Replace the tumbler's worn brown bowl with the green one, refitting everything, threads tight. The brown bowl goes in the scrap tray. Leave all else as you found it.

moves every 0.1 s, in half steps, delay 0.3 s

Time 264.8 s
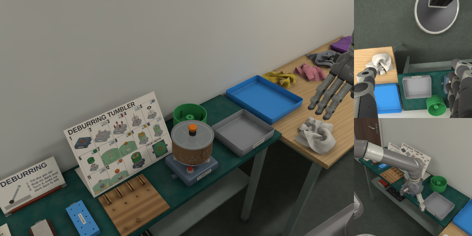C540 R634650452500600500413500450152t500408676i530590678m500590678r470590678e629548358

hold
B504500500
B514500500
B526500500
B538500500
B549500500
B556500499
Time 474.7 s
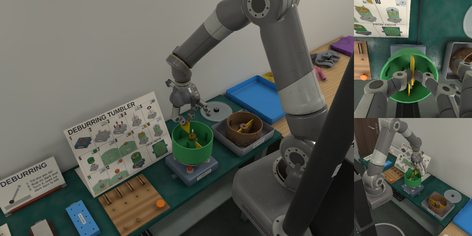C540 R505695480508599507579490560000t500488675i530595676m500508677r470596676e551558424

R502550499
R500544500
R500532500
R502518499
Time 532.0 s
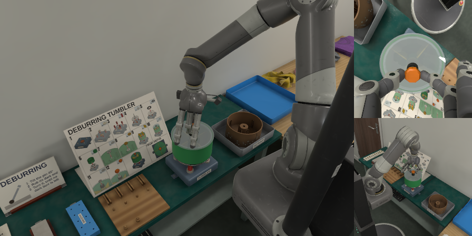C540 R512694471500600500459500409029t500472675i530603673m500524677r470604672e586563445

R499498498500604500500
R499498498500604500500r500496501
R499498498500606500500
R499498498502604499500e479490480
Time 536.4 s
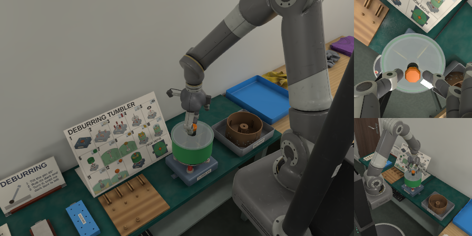C540 R512693471500600500521500598041t500467676i530616665m500531678r470618662e567554427

R500500500500394500500i500505496
R500500500500392500500i500504496e523508523
R500500500500392500500i500503497
R502500499500394500500r500501500
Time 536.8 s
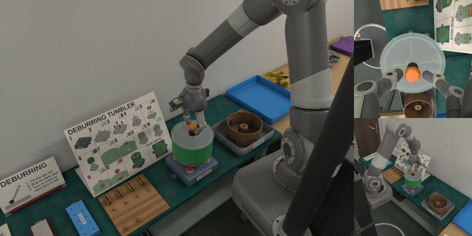C540 R512693471500600500444500583041t500466676i530621661m500531678r470624658e571555431

R499500498500392500500
R499500498500392500500
R500500500500392500500e528516528
R502500499499394498500
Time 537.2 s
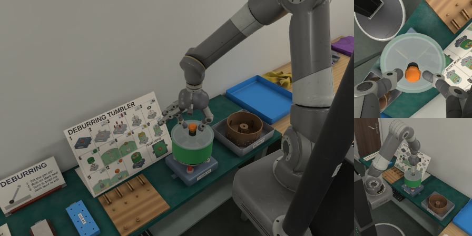C540 R512693471500600500401500513041t500466676i530624657m500531678r470626656e576557436

R502500499499396498500
R500500500500396500500
R500500500500398500500
R502500499500398500500
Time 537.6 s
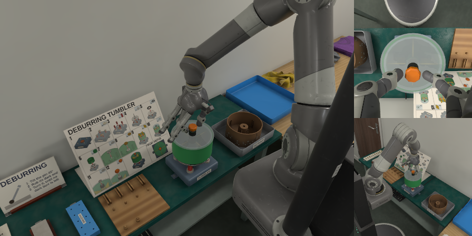C540 R512693470500600500424500435041t500466676i530624657m500531678r470625657e581560441

R500500500500398500500e528522528
R500502500500398500500
R501502502500412500500
R500500500499450498500
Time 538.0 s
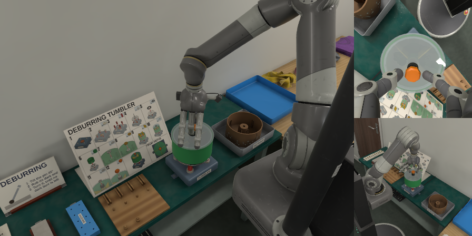C540 R512693470500600500494500400041t500466676i530624657m500531678r470625657e586563446

hold
R500500500500500500500
hold
Rt500505500m500496501
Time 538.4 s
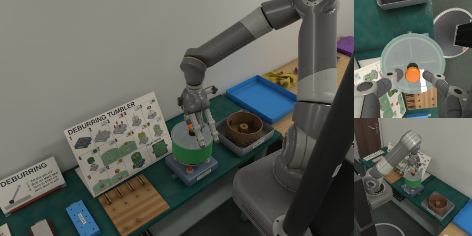C540 R512693471500600500545500411041t500466676i530624657m500531678r470625657e591568451

hold
Rt500505500m500495500
Rt500505500m500494500
Rt500506498i500499501m500490497r500499501
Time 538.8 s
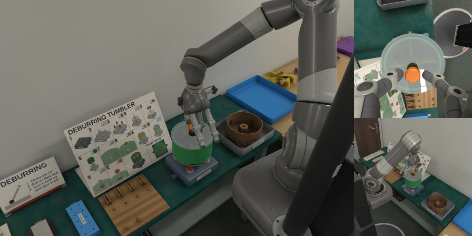C540 R512693471500600500545500411038t500468676i530624657m500529678r470625657e591568451

Rt500516494i500493506m500476490r500496504
Rt500525490m500463483r500492507
Ri500492506m500464483r500491507
R499498498500514500500t500525490i500492506m500463483r500492507
R499498498500552500500i500492506r500492506
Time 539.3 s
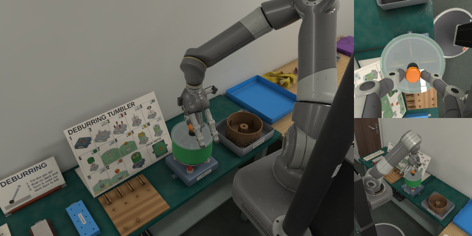C540 R512693471500600500545500411031t500472676i530623659m500525678r470624658e591568451

R499498498500586500500i500492505r500492505
R499498498500598500500i500492505r500492505
R499498498500600500500i500492505r500494504
R497498499500602500500i500492505m500464483r500493504e479482477
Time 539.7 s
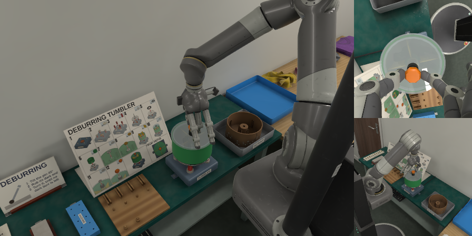C540 R512694471500600500528500404029t500472675i530613666m500525678r470613666e589567450

R498498501500604500500i500492504
R498498501502606499500
R498498501502606499500i500496502r500497501
R498498501500604500500i500496501r500497501e482486478
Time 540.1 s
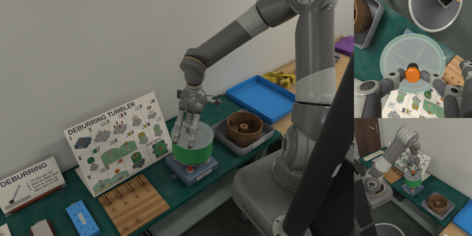C540 R512694471500600500452500412029t500472675i530603673m500525678r470605672e584562444

R498498501500604500500i500497501r500497501
R498498501500606500500r500496502
R498498501502606499500
R499498503502606499500
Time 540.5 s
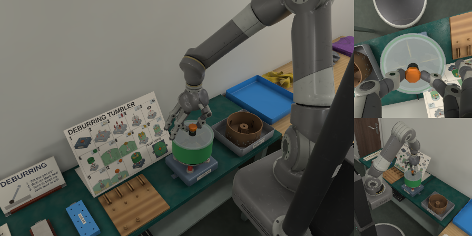C540 R512694471500600500403500475029t500472675i530596676m500525678r470599675e579559439

R501498502500604500500e484492481
R501498502500604500500
R501498502500606500500
R501498502500606500500
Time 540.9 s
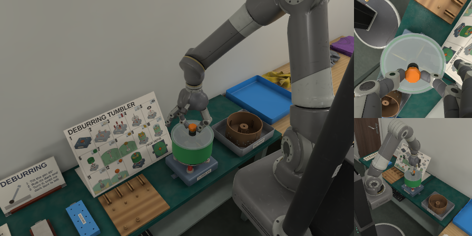C540 R512694471500600500416500554029t500472675i530595676m500525678r470595676e573556434

R501498502500604500500
R501498502500606500500
R500498500500606500500e487496487
R502498499499604498500
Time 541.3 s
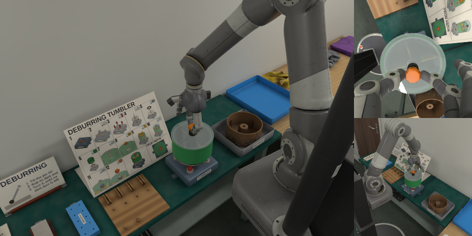C540 R512694471500600500482500598029t500472675i530595676m500525678r470595676e569555430

R502498499499604498500
R502498499500604500500
R502498499500606500500
R502498499500606500500
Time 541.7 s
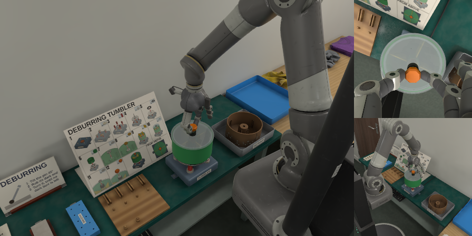C540 R512694471500600500560500580029t500472675i530595676m500525678r470595676e565554426

R501498497500606500500
R501498497500606500500
R499498498500598500500e490498492
R499496498500560500500
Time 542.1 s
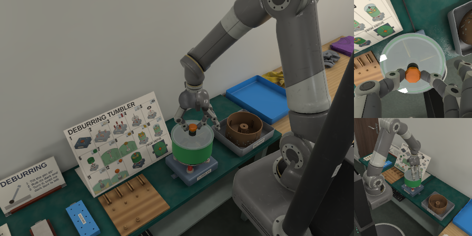C540 R512694471500600500599500511029t500472675i530595676m500525678r470595676e561554423

hold
hold
hold
R499498498500498500500t500513496m500481493
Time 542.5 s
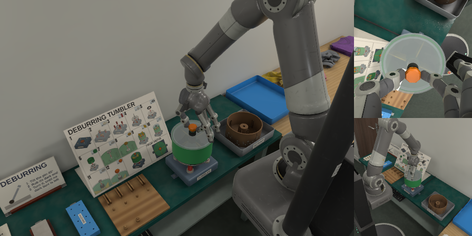C540 R512694471500600500584500446029t500472675i530595676m500525678r470595676e559553421

R499498498500494500500t500501500m500499500
R500498500500490500500t500498500m500501500
R502498499500482500500t500497500m500502500
R502498499500448500500t500496500m500503500
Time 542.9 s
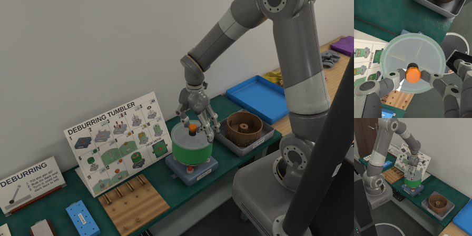C540 R512694471500600500585500447030t500472675i530595676m500525678r470595676e559553421

R500500500500414500500
R501500502500400500500i500502499m500503500r500502499
R501500502500396500500i500515492r500515492
R500500500500396500500t500499500i500520489r500517491
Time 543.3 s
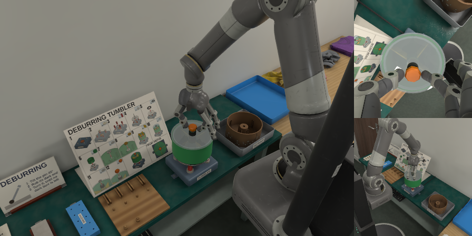C540 R512693471500600500597500474037t500468676i530595676m500529678r470595676e560553421

R500500500498398501500i500520488m500501500r500516490
R501500502498398501500i500516489r500513490e522504517
R501500502500398500500i500510492r500511491
R500500500500398500500i500506495r500510492
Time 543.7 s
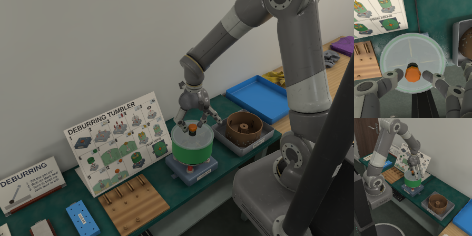C540 R512694471500600500585500552041t500467676i530610668m500531678r470609669e563554424

R499500498500398500500i500502498
R500500500500396500500i500504496
R500500500498394501500i500503497r500501499e523506523
R500500500498394501500i500504496
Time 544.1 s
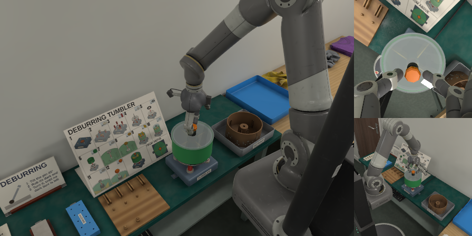C540 R512694471500600500523500597041t500467676i530622660m500531678r470622659e567554427

R501500502500394500500
R500500500500394500500
R499500498500392500500
R500500500500392500500e526512524
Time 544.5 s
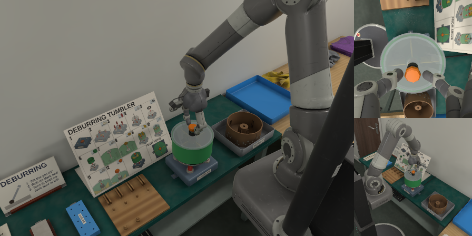C540 R512694471500600500443500582041t500467676i530622660m500531678r470624657e571555431

R502500499500394500500
R500500500500394500500
R499500498500392500500
R500500500499394498500
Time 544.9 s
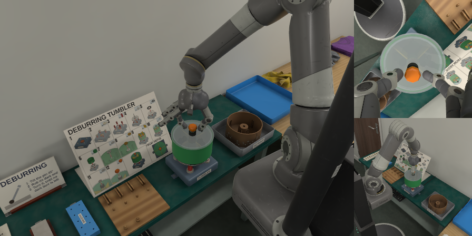C540 R512694471500600500401500513041t500467676i530622660m500531678r470624657e576557436

R502500499499396498500e527518530
R502500499500398500500
R503500501500398500500
R500500500500398500500
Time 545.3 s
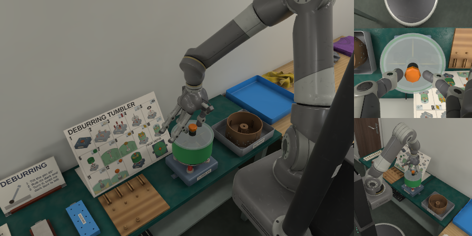C540 R512693471500600500424500435041t500467676i530622660m500531678r470624657e581560441

R500500500500398500500
R500500500500412500500
R500500500500452500500
R500500500500486500500
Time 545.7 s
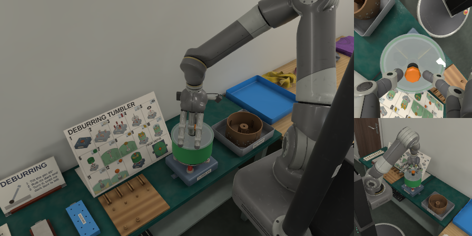C540 R512693471500600500493500400041t500467676i530622660m500531678r470624657e587564446

hold
hold
hold
hold
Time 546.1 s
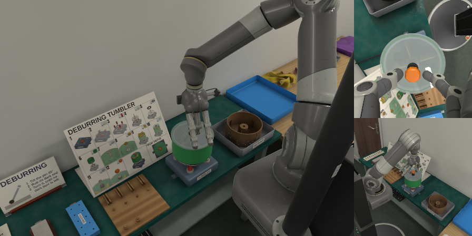C540 R512693471500600500526500403041t500467676i530622660m500531678r470624657e589566449

R500502500
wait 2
Rt500502500i500503497m500498500
Rt500505500m500495500
Rm500495500
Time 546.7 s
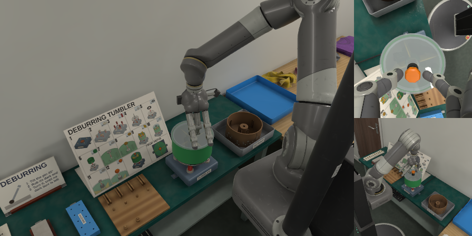C540 R512694471500600500525500403041t500467676i530622660m500531678r470624657e589566449

Rt500505500m500495500
Rt500500499m500495500
Rt500507498i500503497m500490497r500499501
Rt500517494i500499500m500475490r500493506
Rt500526490i500496503m500463482
Rt500526489i500494505m500462481r500492506
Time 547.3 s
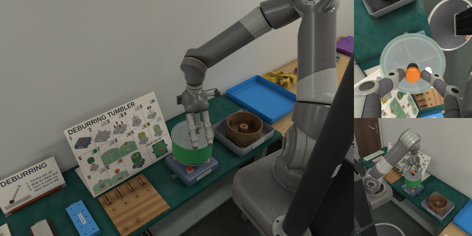C540 R512694471500600500525500403033t500470676i530621660m500526679r470624657e589566449

R499500498500530500500t500526490i500495504r500492506
R499498498500574500500i500496503m500462482r500492506
R499498498500598500500r500492505e482484481
R499498498500602500500i500497502r500492505
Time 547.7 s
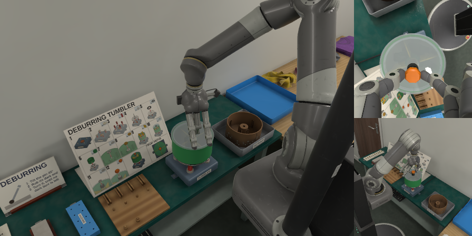C540 R512694471500600500522500402029t500472675i530613667m500525677r470616664e589566449

R500498500500604500500r500492505
R498498501500606500500r500492505
R498498501500606500500i500499500r500492504
R498498501500606500500
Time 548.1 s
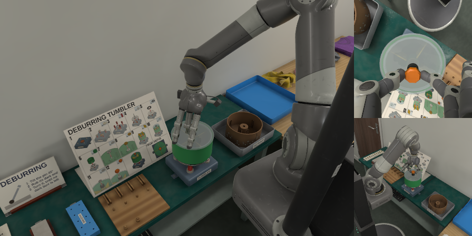C540 R512694471500600500450500413029t500473675i530609670m500525677r470607670e585563445

R498498501500604500500i500497502r500496502e478488478
R498498501502604499500i500494503r500496501
R500498500502604499500
R500498500500606500500
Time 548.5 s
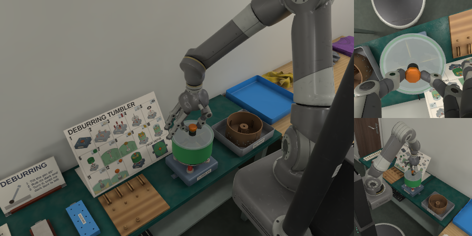C540 R512694471500600500402500478029t500472675i530607670m500524677r470598675e579559439

R501498502500606500500i500496502
R501498502500604500500i500495502e484494484
R501498502500604500500
R501498502500606500500
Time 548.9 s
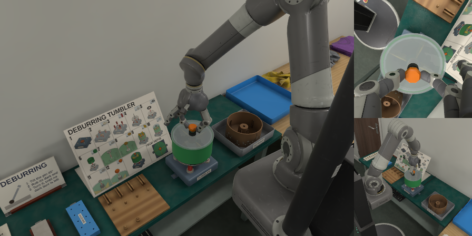C540 R512694471500600500418500557029t500472675i530601674m500525677r470594676e574557434

R500498500500606500500i500498501
R500498500500604500500
R502498499500604500500
R502498499500606500500
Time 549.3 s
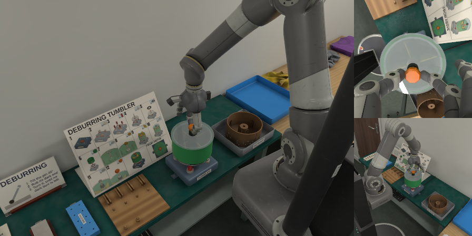C540 R512694471500600500485500599029t500472675i530596676m500525677r470594676e569555430

R502498499500606500500e487498489
R502498499499604498500
R502498499499604498500
R502498499500606500500
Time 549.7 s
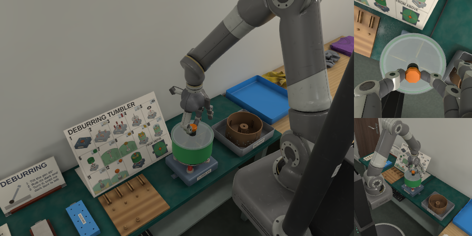C540 R512694471500600500562500578029t500473675i530595676m500525677r470594676e565554426

R502498499500606500500
R501498497500604500500
R501498497500604500500
R501498497500606500500
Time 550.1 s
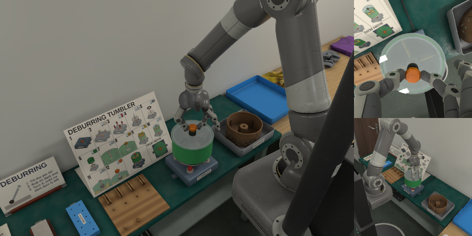C540 R512694471500600500600500508029t500472675i530595676m500525677r470594676e562554423

R499498498500578500500
R499498498500532500500
hold
hold
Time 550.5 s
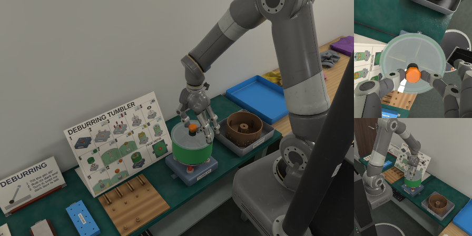C540 R512694471500600500576500435029t500473675i530595676m500525677r470594676e558553420

Rt500518494m500472489
R499498498500494500500t500505499m500491498e507500503
R499498498500490500500t500499500m500501500e508500505
R499498498500480500500t500498500m500502500
R500500500500446500500t500497499m500503499
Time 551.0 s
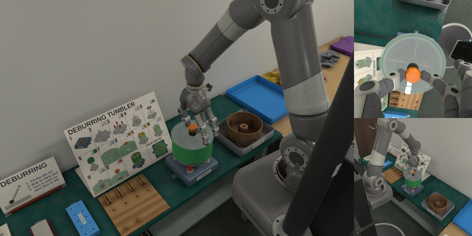C540 R512694471500600500571500429029t500472675i530595676m500525678r470594676e557553419

R502500499500414500500t500497499m500503499
R503500501500400500500t500497500i500504498m500503500r500504498
R501500502500398500500t500499500i500509496r500509496
R498500501500398500500t500499501i500517491r500515492
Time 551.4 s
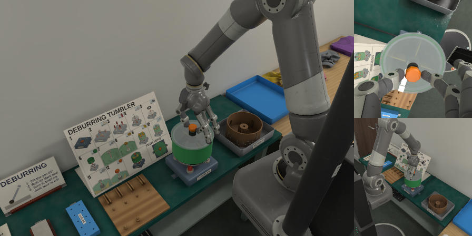C540 R512694470500600500585500447035t500470675i530595676m500528678r470594676e559553420

R500500500500398500500i500516490m500501500r500521488e519502517
R500500500500398500500i500517488r500518488
R501500502498398501500t500499500i500513490r500513491
R500500500498396501500i500510492r500508494
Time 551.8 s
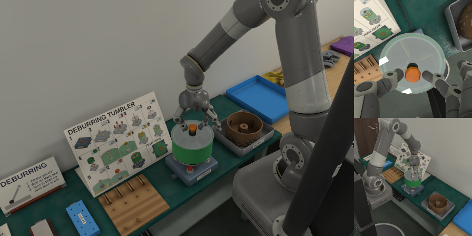C540 R512694471500600500597500522040t500467675i530604672m500530678r470603672e562554423

R500500500500394500500
R500500500500392500500r500502498
R500500500498394501500e524506521
R498500501498394501500i500501499
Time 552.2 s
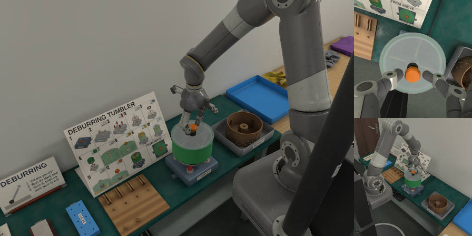C540 R512694471500600500552500586041t500466676i530622660m500531678r470622659e565554427

R500500500500392500500
R499500498500392500500
R499500498500394500500
R500500500500394500500e526508524
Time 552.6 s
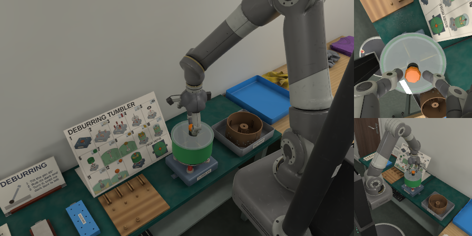C540 R512694471500600500471500596042t500466676i530624658m500531678r470624657e570556431

R500500500498394501500
R501500502498394501500
R500500500500392500500
R501500497500392500500
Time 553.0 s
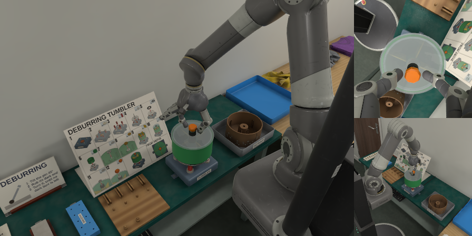C540 R512694471500600500409500542042t500466676i530624657m500531678r470624657e574557435

R502500499500394500500
R501500502500396500500e527518526
R502500499500396500500
R500500500500398500500
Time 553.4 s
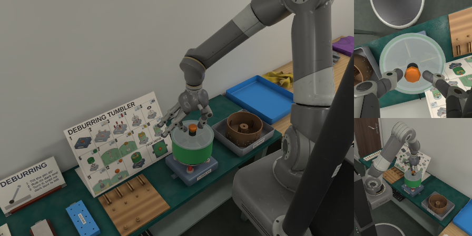C540 R512694470500600500408500461042t500466676i530624657m500531678r470624657e580560440

R500500500500398500500
R500500500500418500500
R500500500500460500500
hold
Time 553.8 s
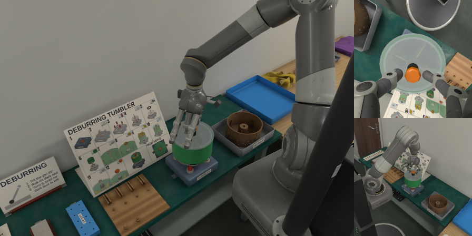C540 R512694471500600500465500406042t500466676i530624657m500531678r470624657e586563445

hold
hold
Rt500507500m500493500
Rt500503500m500498500
